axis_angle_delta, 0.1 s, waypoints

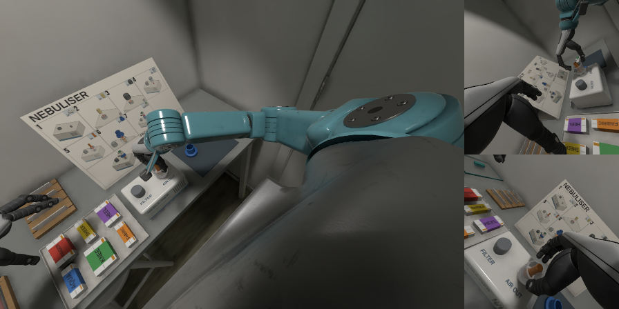R 462 -102 142, 1 0 -100, 97 23 1, 46, tips 16 16 124, 24 77 125, 6 77 125. L 457 161 197, 22 -26 -94, -61 71 -34, 96, tips 15 12 123, 21 -106 124, 4 -106 125. Base. Camera 103 -53 596, 39 -42 -82, -73 -68 0

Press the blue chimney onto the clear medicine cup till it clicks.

right position: 0.0 0.0 0.4; rotation: 0.26 0.96 0.05 0.6; gripper: 4.6; thumb: 0.0 -0.1 0.0; index: 0.0 0.0 0.0; middle: 0.0 0.0 0.0
left position: 0.0 0.0 0.1
base: 0.0 0.0 0.0
